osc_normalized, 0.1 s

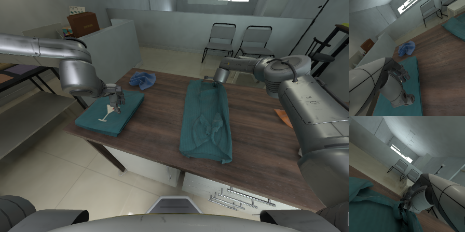R 920 -323 880, 37 -16 -91, 85 -35 40, 0, tips 17 42 135, 26 53 135, 5 53 136, -11 51 131. L 521 251 1002, 0 0 -100, -99 -13 0, 42, tips 14 -21 134, 25 -80 136, 7 -80 135, -11 -81 131. Base. Head 0 49. Camera 134 1 1378, 66 0 -75, 0 -100 0

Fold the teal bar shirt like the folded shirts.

[-0.001, 0.001, -0.003, 0.000, 0.000, 0.000, 1.00, 0.000, 0.000, 0.000, 0.000, 0.000, 0.000, 0.000, 0.000, 0.000, 0.000, 0.000, 0.000, -0.001, 0.002, 0.000, 0.000, 0.000, 0.000, 0.18, 0.000, 0.000, 0.000, 0.000, 0.000, 0.000, 0.000, 0.000, 0.000, 0.000, 0.000, 0.000, 0.000, 0.000, 0.000, 0.000, 0.000]
